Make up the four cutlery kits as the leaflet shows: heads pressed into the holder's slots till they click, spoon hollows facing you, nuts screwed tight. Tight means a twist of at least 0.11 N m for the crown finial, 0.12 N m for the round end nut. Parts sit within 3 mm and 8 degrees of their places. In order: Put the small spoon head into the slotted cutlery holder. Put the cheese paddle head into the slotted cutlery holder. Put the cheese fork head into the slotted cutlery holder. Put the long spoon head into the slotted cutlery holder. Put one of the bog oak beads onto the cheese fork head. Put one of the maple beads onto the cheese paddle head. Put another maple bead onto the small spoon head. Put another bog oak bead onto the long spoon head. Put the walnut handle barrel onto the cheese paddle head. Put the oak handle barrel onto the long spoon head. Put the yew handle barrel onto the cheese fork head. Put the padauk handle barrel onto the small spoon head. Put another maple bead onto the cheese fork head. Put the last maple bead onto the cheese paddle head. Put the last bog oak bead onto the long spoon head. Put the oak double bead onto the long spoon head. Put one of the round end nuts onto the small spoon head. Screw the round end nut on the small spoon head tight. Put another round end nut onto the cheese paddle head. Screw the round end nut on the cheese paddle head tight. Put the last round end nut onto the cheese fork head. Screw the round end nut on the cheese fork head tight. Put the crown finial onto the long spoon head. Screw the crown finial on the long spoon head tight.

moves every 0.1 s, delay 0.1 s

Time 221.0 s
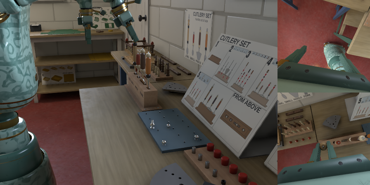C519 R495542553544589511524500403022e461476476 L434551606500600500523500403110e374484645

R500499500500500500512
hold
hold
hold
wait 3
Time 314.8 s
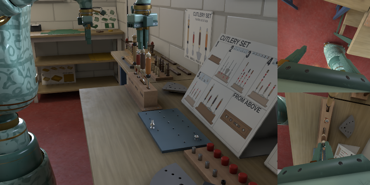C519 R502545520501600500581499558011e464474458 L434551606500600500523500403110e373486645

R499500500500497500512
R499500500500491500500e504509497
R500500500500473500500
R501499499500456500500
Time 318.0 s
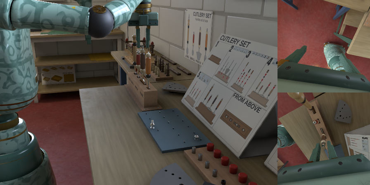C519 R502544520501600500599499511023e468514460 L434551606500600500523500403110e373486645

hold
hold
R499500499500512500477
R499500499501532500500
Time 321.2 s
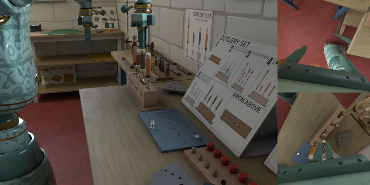C519 R502544520501600500548499588011e464474458 L433551606500600500523500403110e373486645

R500500500500539500500
R499500500500518500500
hold
R500500500500500500500
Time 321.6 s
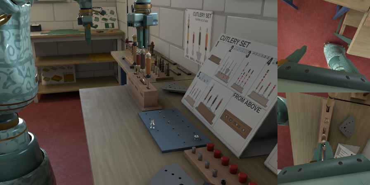C519 R502544520501600501581499558011e462470460 L434551606500600500523500403110e373486645

hold
hold
R499500500500497500512
R499500500500491500500e503506497
R500500500500473499500e508519488
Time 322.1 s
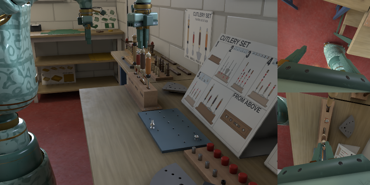C519 R502544520500600501581499559023e462471460 L434551606500600500523500403110e373486645

R500500499500455499500
R501500499500448499500
R500499500500447500500
R499500500500447500500
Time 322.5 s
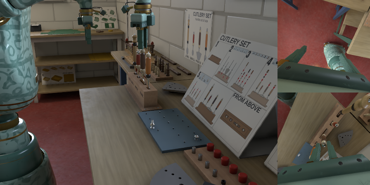C519 R502544520501600501534499594023e466479456 L434551606500600500523500403110e373486645

R500500500500446499500
R500500499500446499500
R499500499500447500500
R499500500500447500500
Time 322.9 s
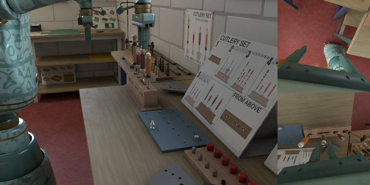C519 R502544520501600501454500589023e468486454 L434551606500600500523500403110e373486645

R500500500500447499500
R500500500500446499500
R500500500499446499500
R499500500499447499500
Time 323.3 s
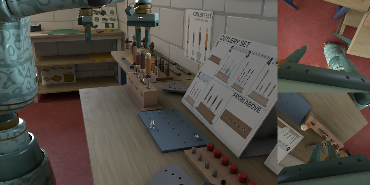C519 R502544520500600501404500527023e469493454 L434551606500600500523500403110e373486645

R499500500500447499500
R500499500500447499500
R500499499500447499500
R499500500500446500500
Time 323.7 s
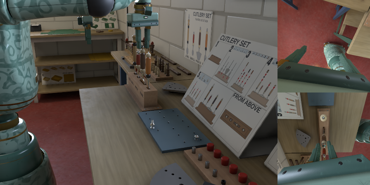C519 R502544520501600501415501448023e469499454 L434551606500600500523500403110e373486645

R499500500499446500500e500509503
R500500500499447499500
R500499500500447499500
R500500500500447499500
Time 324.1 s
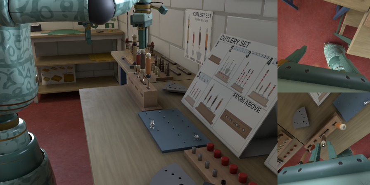C519 R502544520501600500481500402023e469504455 L434551606500600500523500403110e373486645

R500500500500446499500
R499500500500446500500
R499500499499447500500
R500500499499447499500e499506503
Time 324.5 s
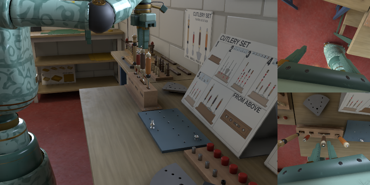C519 R502544520501600501559501420023e469510457 L434551606500600500523500403110e373486645

R500499500500447499500
R499499500500447500500
R499500500500450500500
R500500500500469500500
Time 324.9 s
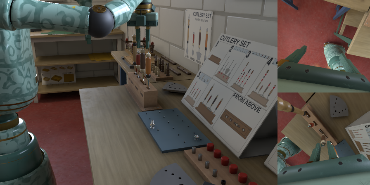C519 R502544520501600501599499488023e468514459 L434551606500600500523500403110e373486645

R500500500500490500500
hold
hold
R499499500499504499477
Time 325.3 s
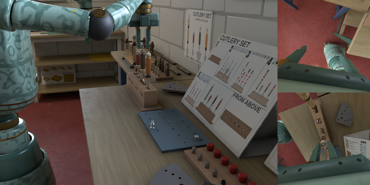C519 R502544520500600501599500516023e468516460 L434551606500600500523500403110e373486645

R499499500500522500500
R499500499500541500500
R499500499500549500500
R500500500501550501500
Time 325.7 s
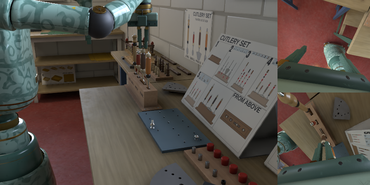C519 R502544520501600500599499483011e468513459 L434551606500600500523500403110e373486645

R500501500501550501500
R499501500501550501500
R499501500501551500500
R499501500500550501500
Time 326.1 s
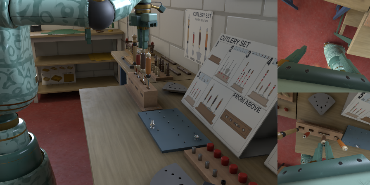C519 R502544520501600501559500419011e469507456 L434551606500600500523500403110e373486645

R499500500500550501500
R500500500501550501500
R500501499501550500500
R500501499500550500500
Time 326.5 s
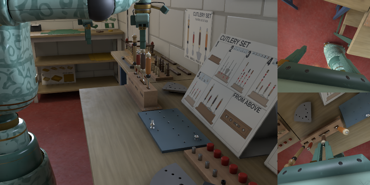C519 R502544520501600501485501401011e469500455 L434551606500600500523500403110e373486645

R499500500500550501500
R499500500500551501500
R499501500500550500500
R499501500500550500500
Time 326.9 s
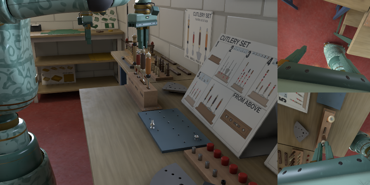C519 R502545520501600500420501440011e469494454 L434551606500600500523500403110e373486645

R500501500501551501500
R500500500501550501500
R500501500500550500500
R499501500500550500500
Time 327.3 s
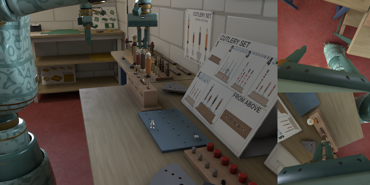C519 R502545520501600501401501513011e468489454 L434551606500600500523500403110e373486645

R499500500500550501500
R499500500501550501500
R500500500501550501500
R499500500500550501500
